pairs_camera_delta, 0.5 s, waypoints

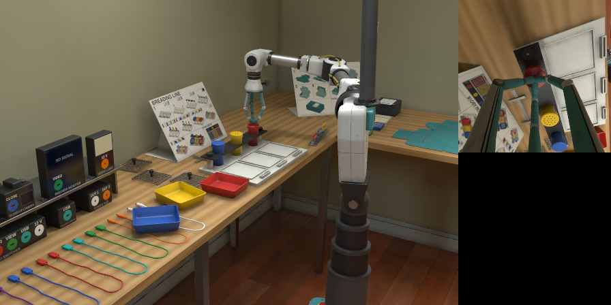R 113 -148 2666, 0 93 36, 15 35 -92, 0, tips 0 -5 199, 5 2 200, -4 3 200. Base. Camera 1794, 0 -93 -35

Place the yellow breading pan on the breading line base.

position x=-13 y=-15 z=-59 rotation rx=-0.1 ry=-16.2 rz=-6.2 thumb thumb_x=+0 thumb_y=+2 thumb_z=-1 index index_x=-4 index_y=-3 index_z=-2 middle middle_x=+5 middle_y=-3 middle_z=-2 | base forward=+0 left=+0 turn_left=+0.0
